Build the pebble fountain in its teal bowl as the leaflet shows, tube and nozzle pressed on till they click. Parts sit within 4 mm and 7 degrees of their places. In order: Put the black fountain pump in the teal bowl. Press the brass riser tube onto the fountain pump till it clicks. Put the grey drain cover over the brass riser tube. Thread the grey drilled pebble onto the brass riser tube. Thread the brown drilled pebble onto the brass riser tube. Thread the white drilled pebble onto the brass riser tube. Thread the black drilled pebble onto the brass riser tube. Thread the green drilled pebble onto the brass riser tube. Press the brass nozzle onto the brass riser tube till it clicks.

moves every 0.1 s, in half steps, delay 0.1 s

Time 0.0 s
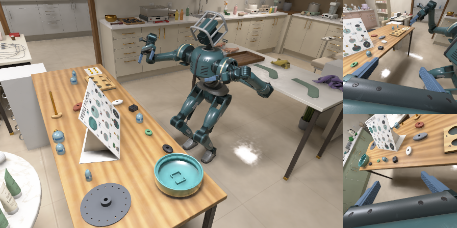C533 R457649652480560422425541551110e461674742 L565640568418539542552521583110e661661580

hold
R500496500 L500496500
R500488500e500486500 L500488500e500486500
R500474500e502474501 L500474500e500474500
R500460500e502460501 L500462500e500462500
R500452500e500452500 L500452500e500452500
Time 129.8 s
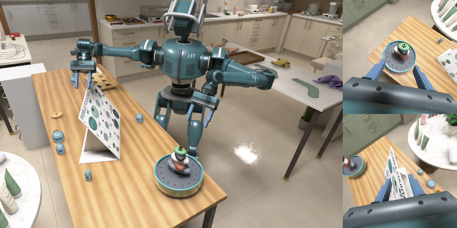C533 R396628491506574433400501492046e389614599 L538636450466577445415500553074e626609510

R405544524 L555440565499500502500
R414556522 L556440563497500501500
R419568521500502500500 L556440563497500501500
R429578518 L553442561499500502500
R435586515 L548448555
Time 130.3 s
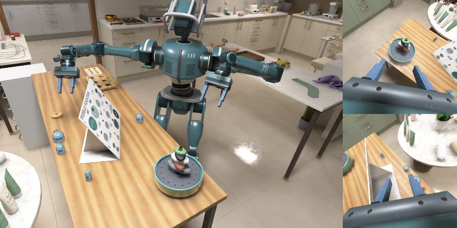C533 R373642497505574433400500493046e390615606 L553620467465575443415501553074e639606523

R446592513 L535462542500500500500
R452598511 L523474527
R457600510 L511488512
R458600509 L504496505
R458600509500502500500
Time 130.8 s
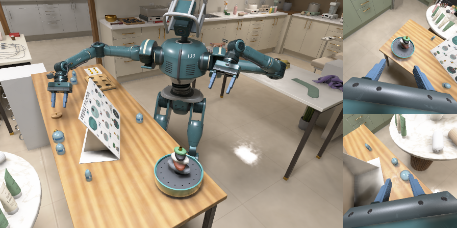C533 R361665501505574433400500493046e390616605 L560613475465574443415501552074e643605528

R459600511
R462596511
R466586509e499520461
R474566507
R482540502
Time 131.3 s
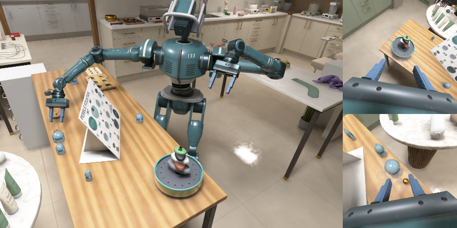C533 R350690503504575433400501494046e389622596 L560613476465574443415501553074e643605528

R493522503
R497506501
hold
hold
hold
hold
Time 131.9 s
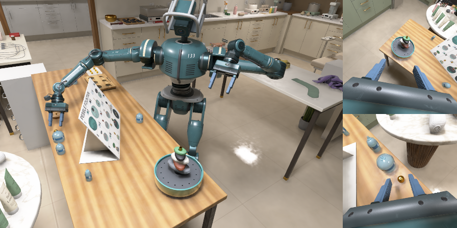C533 R348696504504574433400500494046e390624593 L560613476465575443415501553074e643605528

hold
R501500498
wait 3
R501508491
R501516484
R502528482
R499534487
R501532491
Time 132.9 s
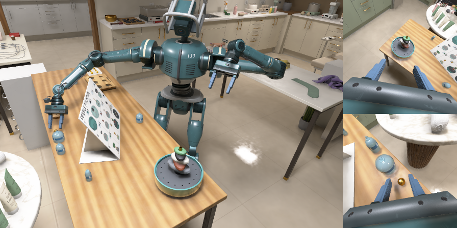C533 R348699501504574433400500494046e390626590 L560613476465575443415500553074e643605528

R501522496
R500512500
L500500500499500502500
hold
R500500500499502502460
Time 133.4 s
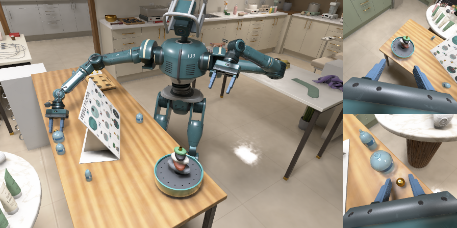C533 R348704500504574433400500494046e391629587 L560613476465574443415500553074e643605528

R500500500499502502460
R500500500500500500460
R500500500500500500467
R498500499500500500500
R500500500
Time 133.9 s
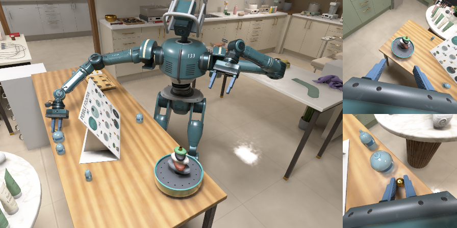C533 R348704500503574433400500495021e391629587 L560613476465574443415500553074e643606528

hold
hold
hold
R500476500
R501450503
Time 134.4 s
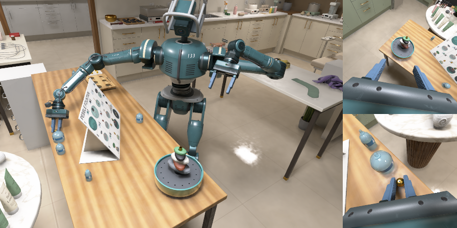C533 R348703500503574433400500495021e390628588 L560613475465574443415500553074e643606528

R508428510
R518420517500498500500
R527410525500496500500
R535402535
R540398541
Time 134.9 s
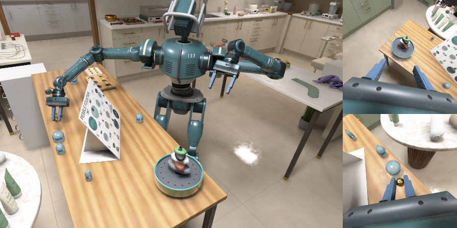C533 R353681505504574433400499494021e390618603 L560613475465574443415500553074e643606528

R543400540501496498500
R543400540
R541400539498496499500
R543398540498496499500e515492553
R543400540
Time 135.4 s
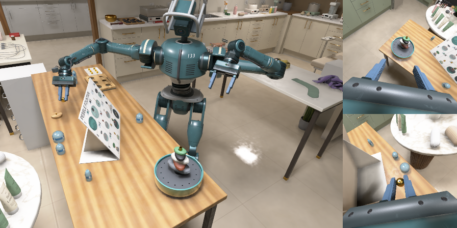C533 R365654516505574433400499491021e394612620 L560613476465574443415500553074e643605528

R541400539501496498500
R544400539
R551402536500494500500
R558406531500494500500
R569412522501494498500e503504507
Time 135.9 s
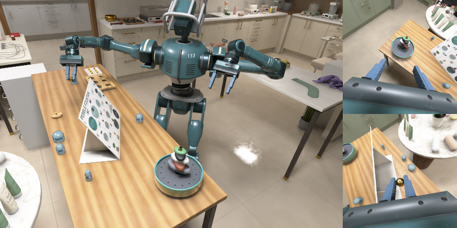C533 R375630525507574433401499489021e397611628 L560613476465574443415500553074e643605528

R582418511501492498500e496506492
R592432498498490499500e492502483
R601444488498490499500e486502470
R608460478501490498500
R609474469501490498500
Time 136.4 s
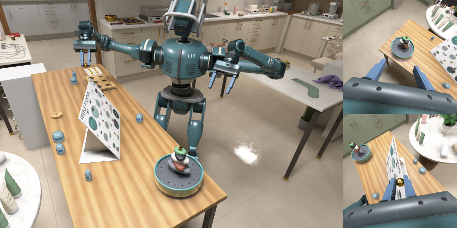C533 R399612525511574434402499482021e396612626 L560613476465574443415500552074e643606528

R609488462500490500500
R608494459498488499500
R610498457498488499500
R601500459500490500500
R565500473
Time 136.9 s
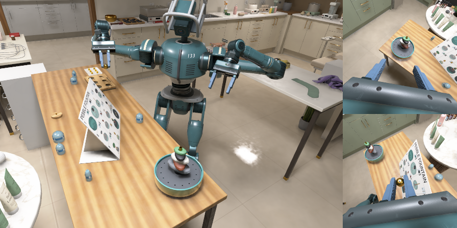C533 R427609515518574435404499473021e390612608 L560613476465574443415500552074e643606528

hold
hold
hold
hold
R501500498
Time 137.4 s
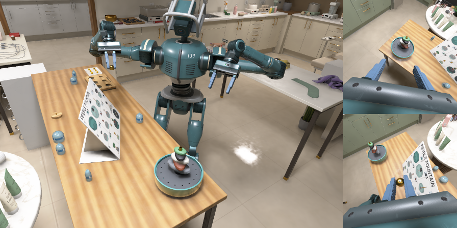C533 R433609513519574436404499471021e389612599 L560613475465574443415500553074e643606528

R524500489500498500500
R565500473500494500500
R598500459500490500500e506490396
R610500453500490500500
R611498455498490499500
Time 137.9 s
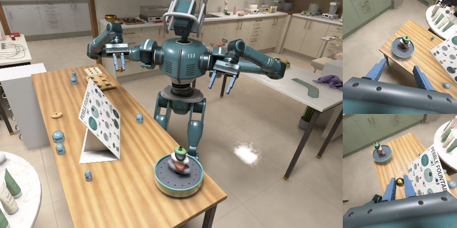C533 R447609507522575437406499467021e390612586 L560613475465574443415500552074e643606528

R610500457499490497500
R608500456501490498500
R606504452500490500500
R603508448498490499500
R599514443498490499500
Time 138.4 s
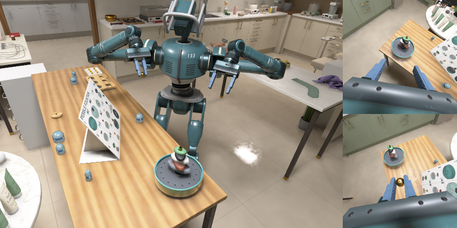C533 R479610493528574439409500458021e403607551 L560613476465574443415500552074e643606528

R594520437500490500500
R588530431500492500500
R578538425498492499500
R567546420498492499500e555514452
R556552415498494499500 L500500500
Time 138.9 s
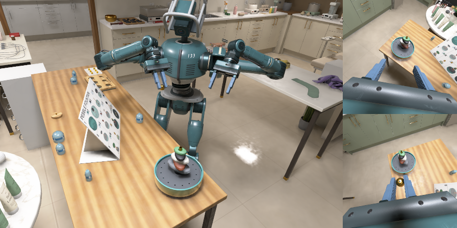C533 R499617477532575442413500451021e417608535 L560613476465574443415500552074e643606528

R545558413498496499500
R537564412500496500500
R529568409500496500500
R524568408498496499500
R523570410498496499500
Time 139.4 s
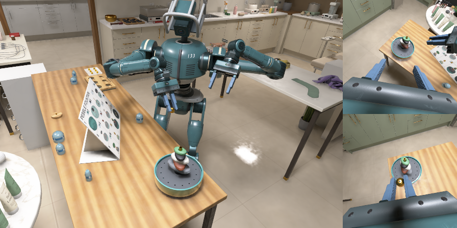C533 R512635452535575443415500447021e434616524 L560613475465574443415500552074e643606528

R522568412498496499500
R520566415
R517556427498498499500
R511540447
R504524469
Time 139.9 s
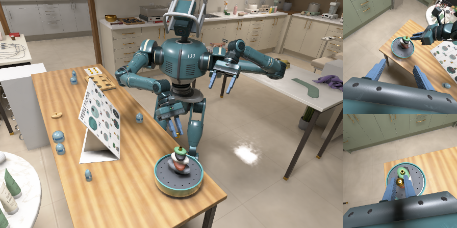C533 R517650433537574444417500445021e447621520 L560613475465574443415500552074e643606528

R497510486500500500500
hold
hold
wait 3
R498500499
hold
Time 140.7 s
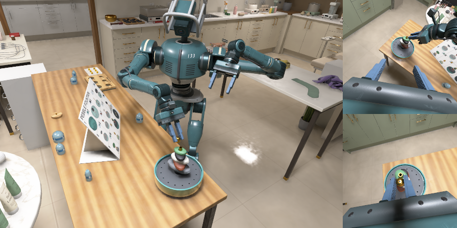C533 R517652431537574444417500445021e450623519 L560613475465574443415500553074e643606528

hold
hold
R505502492
R510504481
R515508477
R515510477
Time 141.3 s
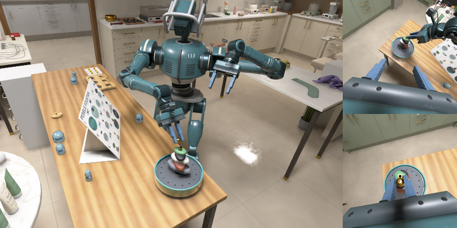C533 R518653428537574444417500445021e455622518 L560613475465574443415500552074e643606528

R511512483
R505510489
R501510496
R501510498
R500510500
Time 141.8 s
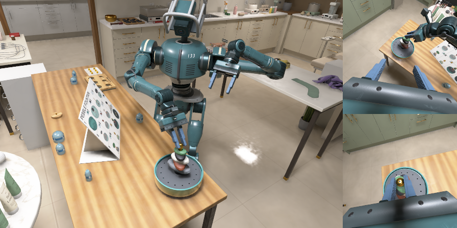C533 R520655425537574444417500445021e459623517 L560613475465574443415500553074e643606528

R500512500
hold
hold
R500514500
R500520500
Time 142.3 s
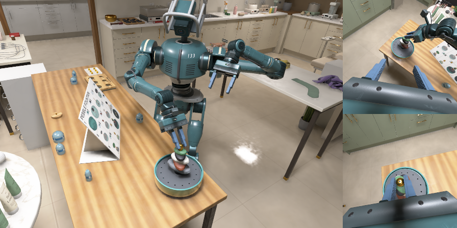C533 R521656425537574443417499445021e459623517 L560613476465574443415500553074e643606528

R498524499
R498530499
R498534499
R498538499
hold
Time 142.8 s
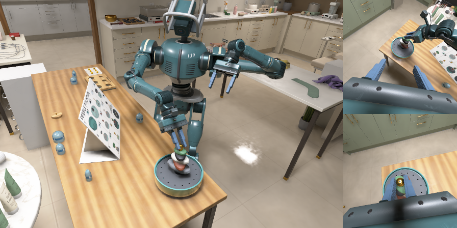C533 R521656425538572442417499445021e458624518 L560612476465574442415500553074e643606528

hold
R498530499
hold
R498528499
R498522499
R498512499
R498504499
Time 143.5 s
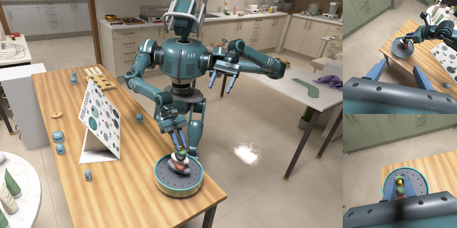C533 R521657425537573443417499445021e458624518 L560613476465574443415500553074e643606528

R500496500
hold
R500494500
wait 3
R500498500
R500500500
hold
